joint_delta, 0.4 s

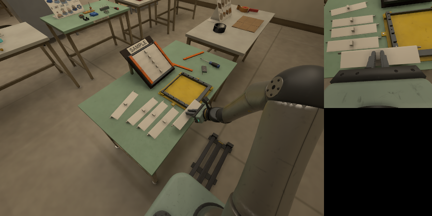R joints -22 39 3 121 97 45 26, 430 352 69, 0 79 -62, 100 0 -1, 13. Torso joints 530. Base. Camera -10 196 712, 45 38 -81, 64 -77 0

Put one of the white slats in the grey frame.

R500499500502502500498487 B536501500
